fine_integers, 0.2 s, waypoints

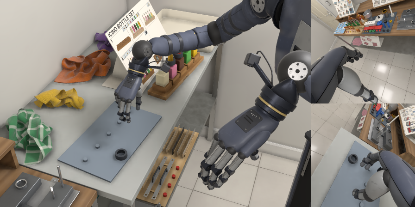R 469 -382 127, -1 0 -100, 83 55 -1, 59, tips 14 10 124, 24 83 125, 7 84 125, -10 40 66, -22 39 59. L 498 201 437, 0 0 -100, -100 0 0, 96, tips 15 12 123, 21 -106 124, 4 -106 125, -13 -107 122, -28 -104 102. Camera 856 610 997, -34 -71 -62, -90 44 0
46853,-38239,12672,-14831,-27608,143,5905,1439,952,12425,2390,8334,12550,658,8382,12502,-976,4026,6573,-2157,3933,5943,49818,20127,43680,-22211,22204,8,9600,1509,1200,12308,2107,-10566,12423,401,-10620,12530,-1251,-10690,12154,-2811,-10438,10221

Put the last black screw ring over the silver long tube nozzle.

50653,-34752,10357,-14623,-27800,68,5923,1450,930,12424,2387,8352,12550,653,8395,12479,-979,4038,6524,-2084,3954,5895,49807,20161,43674,-22234,22199,3,9600,1509,1200,12309,2107,-10566,12423,401,-10620,12530,-1251,-10690,12154,-2811,-10438,10221
